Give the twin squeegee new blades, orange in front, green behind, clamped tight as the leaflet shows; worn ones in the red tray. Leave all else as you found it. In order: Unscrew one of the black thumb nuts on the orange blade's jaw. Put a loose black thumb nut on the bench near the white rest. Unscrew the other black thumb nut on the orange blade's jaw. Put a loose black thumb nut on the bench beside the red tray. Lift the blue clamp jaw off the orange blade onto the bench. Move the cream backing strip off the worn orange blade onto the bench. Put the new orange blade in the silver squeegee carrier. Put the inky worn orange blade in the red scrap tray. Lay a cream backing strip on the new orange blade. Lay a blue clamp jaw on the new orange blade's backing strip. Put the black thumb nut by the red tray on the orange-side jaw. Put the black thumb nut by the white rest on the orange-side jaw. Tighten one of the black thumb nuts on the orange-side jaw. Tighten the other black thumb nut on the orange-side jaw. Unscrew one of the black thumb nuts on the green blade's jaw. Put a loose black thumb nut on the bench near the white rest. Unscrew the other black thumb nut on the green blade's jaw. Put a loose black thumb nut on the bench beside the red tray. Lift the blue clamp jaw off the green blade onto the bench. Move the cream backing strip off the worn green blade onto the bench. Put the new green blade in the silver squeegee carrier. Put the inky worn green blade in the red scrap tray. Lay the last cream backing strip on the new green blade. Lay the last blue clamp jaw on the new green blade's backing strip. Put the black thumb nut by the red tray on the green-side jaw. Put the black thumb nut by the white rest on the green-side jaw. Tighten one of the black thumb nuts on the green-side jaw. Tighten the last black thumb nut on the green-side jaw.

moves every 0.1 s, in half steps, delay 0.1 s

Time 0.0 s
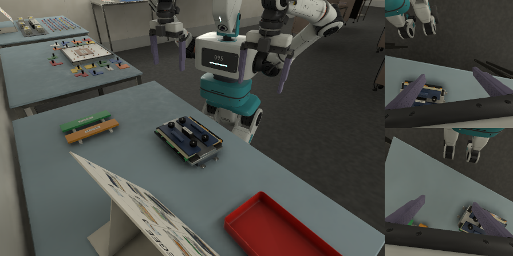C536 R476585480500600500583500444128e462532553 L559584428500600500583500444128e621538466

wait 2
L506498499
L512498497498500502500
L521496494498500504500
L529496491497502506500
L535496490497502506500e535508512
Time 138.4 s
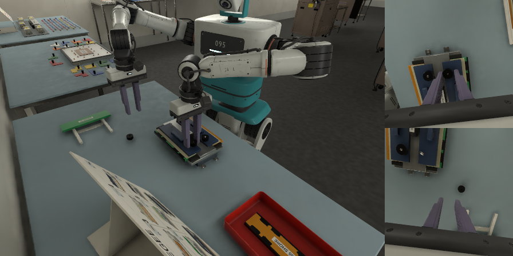C536 R444613435500600500420500440032e432537509 L499623400501600500419500441029e573545385

L528500481
L541500454e550502490
L527500459e527500495
L500500480
L472500517
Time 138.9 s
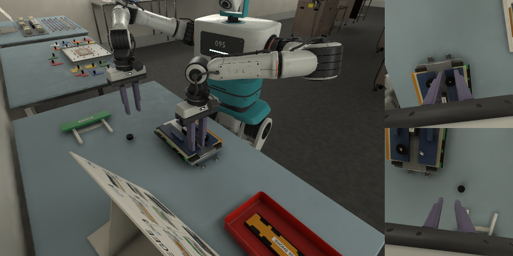C536 R444613435500600500420500440032e432537509 L504623394500600500420500441029e578545383

L460500548
L473500543
L500500518
L528500481
L540500452e545500491
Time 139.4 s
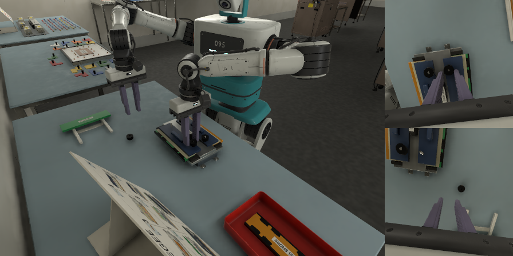C536 R444613435500600500420500440032e432537509 L500623400500600500419499441030e572545385

L527500457
L500500482
L472498519
L461500546
L473498541
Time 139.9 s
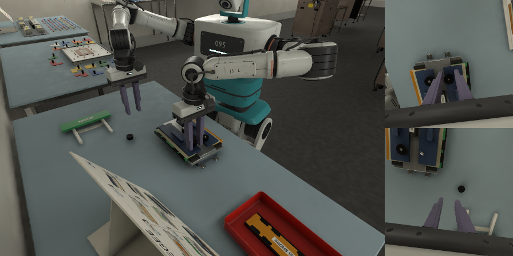C536 R444613435500600500420500440032e432537509 L501623397500600500420500441029e576545384

L502500516
L530500481
R502500500 L539500454e545498491
L525500461
L496500483
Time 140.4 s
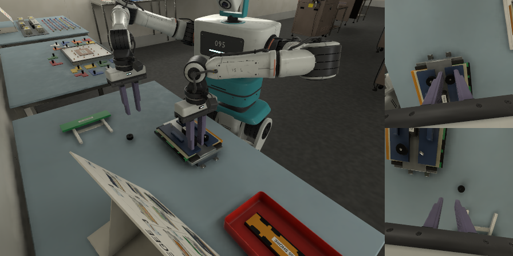C536 R444613435500600500420500440032e432537509 L504623394500600500420499440029e577545384

L472500519
L460500548
L475500539
L504500517
L530500481
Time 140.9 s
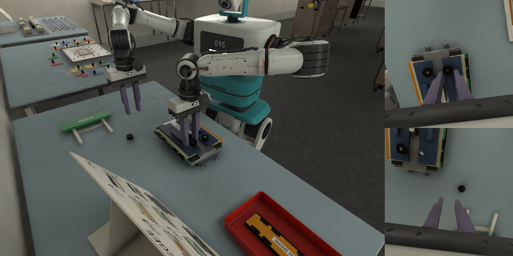C536 R444613435500600500420500440032e432537509 L499623401500600500420500441029e572545385

L539500454
L528502463
L506500487e504496500
L487500509e481490506
L479500522
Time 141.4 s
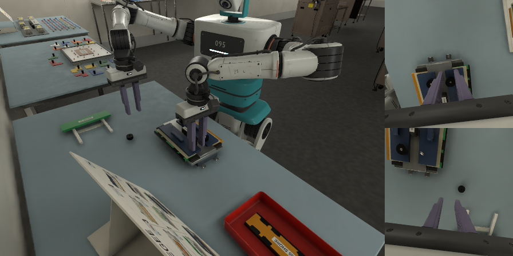C536 R444613435500600500420500440032e432537509 L504623394500600500420500441029e578545383

L486500519
hold
hold
hold
L500500500500500500487
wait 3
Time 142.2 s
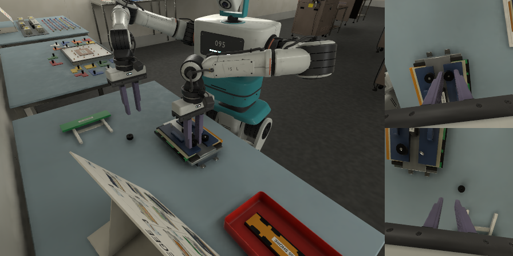C536 R444613435500600500420500440032e432537509 L502623397500600500420500440029e575545384

hold
hold
L500498500500476500500
L500498500500432500500
L500496500500404500500e500486504
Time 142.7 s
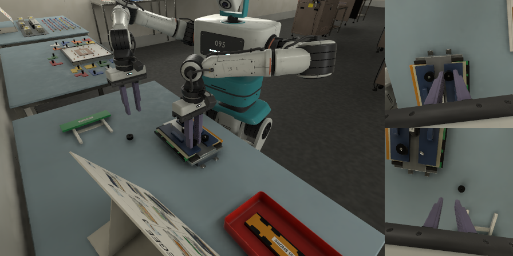C536 R444613435500600500420500440032e432537509 L502622397500600500429500429024e575544384

L500496500500398500500
L500496500500396500500e499482506
L500496500500394500500
L500496500500418500500
L500500500500462500500
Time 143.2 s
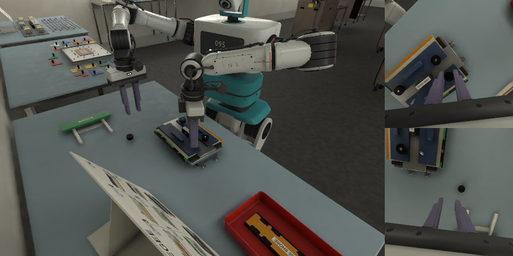C536 R444613435500600500420500440032e432537509 L502621397500600499518499402024e575540386

hold
hold
hold
L509470495
L525446489e534474504
L564464467500500500500e571484496
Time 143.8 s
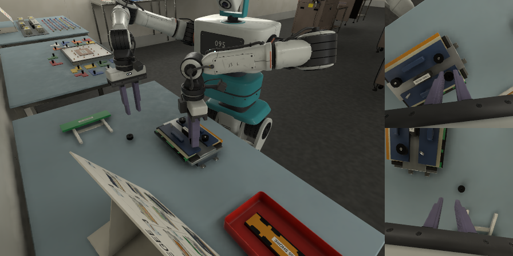C536 R444613435500600500420500440032e432537509 L502619397500600500527500404024e575539386

L598498449e602506489
L615520441
L615528441
L615530441
L615532441e605536518
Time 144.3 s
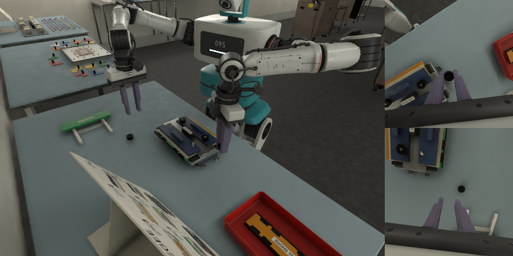C536 R444613435500600500420500440032e432537509 L527618384499600500527500404024e603542384

L609534446
L596534451
L577542460
L556548472
L528546485
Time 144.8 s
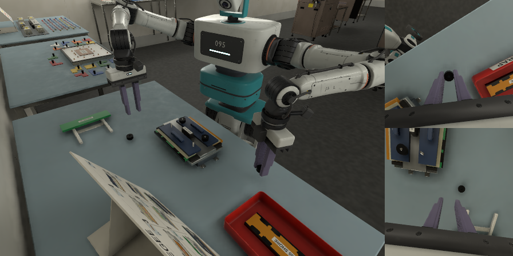C536 R444613435500600500420500440032e432537509 L555628370499600500527501404024e627553390

L509540495498500500516
L500524498
L498508500
hold
hold
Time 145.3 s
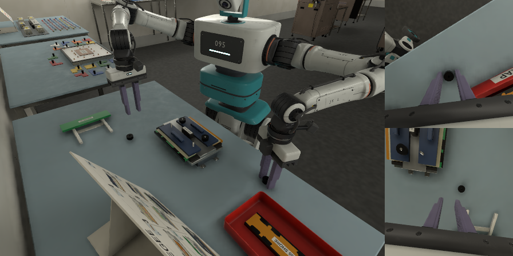C536 R444613435500600500420500440032e432537509 L559636367500600500527500404040e629556391

hold
L498468500500504500507
L494438503500516500500e498480502
L470432513500548500500e481470494
L445440524500580498500e458466483
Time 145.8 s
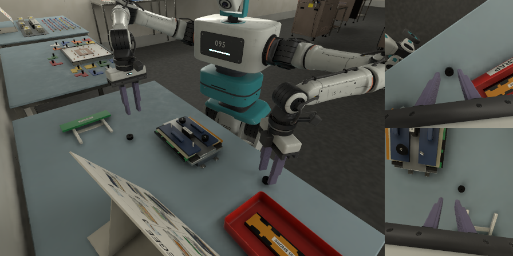C536 R444613435500600500420500440032e432537509 L557628368499600499517500401047e629555391

L432452529500594498500e446466480
L432462529500594500500e444470482
L437468527502586500500e445474484
L441472523502576500500e447480486
L449478520500558500500e457484491
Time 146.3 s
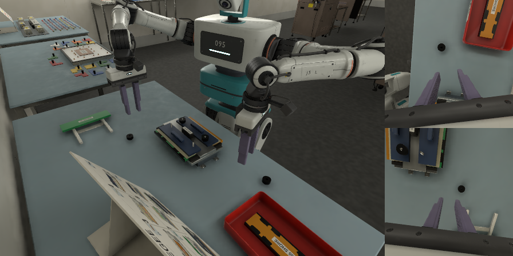C536 R444613435500600500420500440032e432537509 L540616376500600500437500422047e615546387

L464484516500540500500e468488494
L481490508500520502500
hold
hold
hold
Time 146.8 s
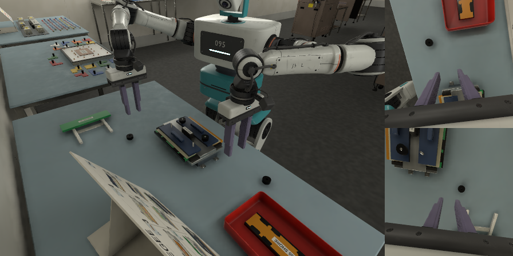C536 R444613435500600500420500440032e432537509 L533613379500600500420500440047e608543385

L500500500500500500500
R515500492
R541498474
R567496457
R589496444
R604496437
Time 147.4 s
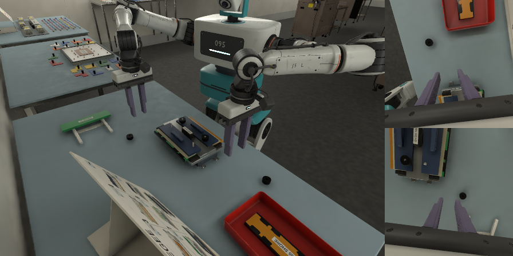C536 R452613430500600500420500440032e435536502 L533613379500600500420500440047e608543385

R608496436e563492423
R604500437
R595506442 L500500500
R576520454
R548538469
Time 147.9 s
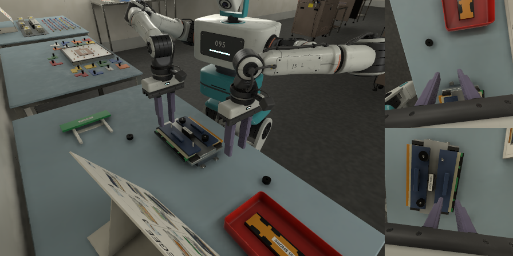C536 R480613413500600501420500440032e452536481 L533613379500600500420500440047e608543385

R524548483
R509546495
R502534500498500500468
hold
hold
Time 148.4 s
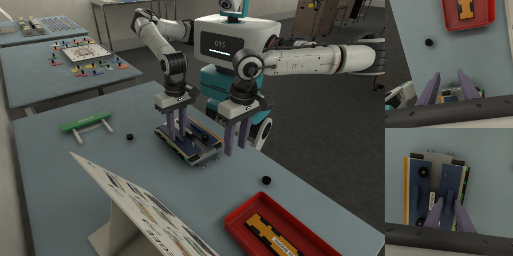C536 R487624408500600500420500440032e456542475 L533613379500600500420500440047e608543385

hold
hold
hold
R500490500
R500472500
R500460500
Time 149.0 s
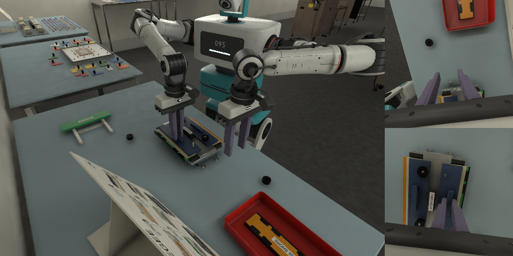C536 R487623408500600500420500440014e456542475 L533613379500600500420500440047e608543385

R500458500
R500470500
hold
R500496500
hold
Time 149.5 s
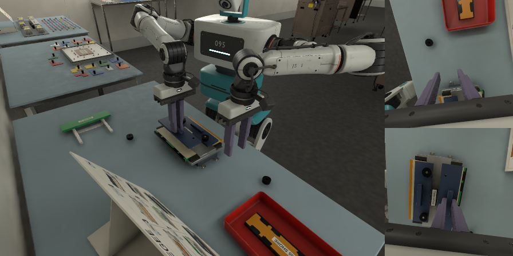C536 R487615408500600500420499440014e457538476 L533613379500600500420500440047e608543385

hold
R492480517500486500500 L472498513
R482464538500470500500 L440498529
R466470569500448498500e447476558 L413496542e414478494
R455486596502426498500 L398496551e397476500
R449498609502414500500 L389496554e388480507
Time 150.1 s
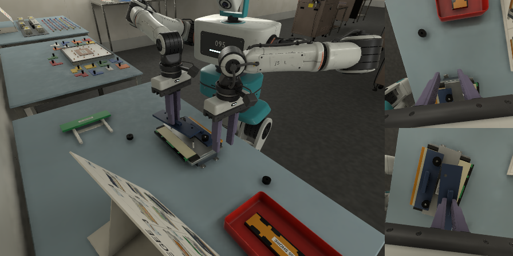C536 R483610417500600499436499423014e450534484 L522613384500600500420500440047e597541384

R451506609502408500500 L387498556e386488515
R454516607502406500500 L389500554e389496522
R454530601502408500500 L395502552e394500528
R462552582502416500500 L410516544e412508528
R473570561504428500500 L428534534e429518524
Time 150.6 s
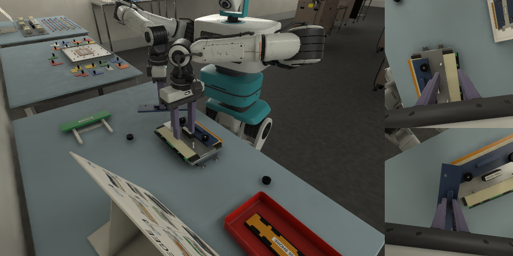C536 R470614446500600499517499401014e431538510 L491612399501600500420501440047e565538389

R486572535504444500500 L460550518
R494566515502460500500 L487556505
R500556504500480500500 L500548498
R500542500500494500519 L502534498
R500522500 L502518498
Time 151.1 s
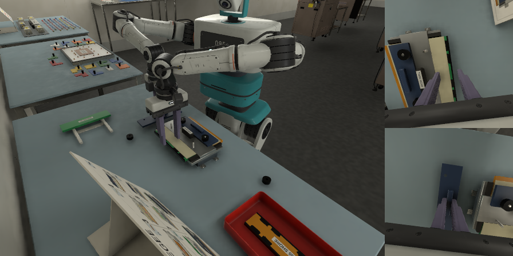C536 R466632455500600500560500420014e425549516 L481625404500600500420500440047e554544392

L502506500
hold
hold
hold
hold
L496504496
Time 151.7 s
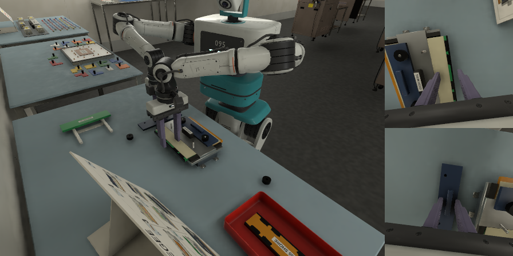C536 R466635455500600500560500420033e425551515 L481626404500600500420500440047e554545392

L493504493
L489504491
L487504488
L487504488
L489504491
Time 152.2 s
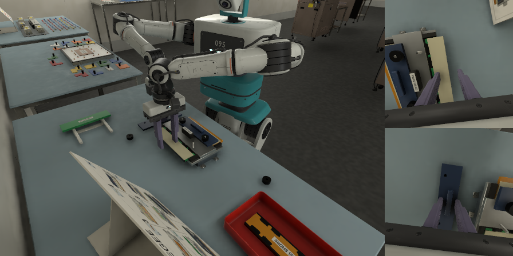C536 R466635455500600500560500420033e425551515 L479626402500600500420500440047e552546392

hold
L498504498
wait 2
R496470500500506500534 L500498498
R486442498500518500500 L500492498e502488502
R454446497500550500500 L507492505
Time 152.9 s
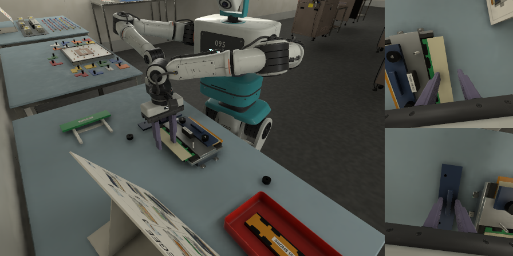C536 R466632455500600500558500419033e425550516 L478626401500600500420500440047e551547393

R420468495500582500500e496484538 L513496512
R408486496500596500500e496490536 L515500512
R412494496500598500500 L517502510
R416498494500598500500 L511504507
R418502495500598500500 L504504502
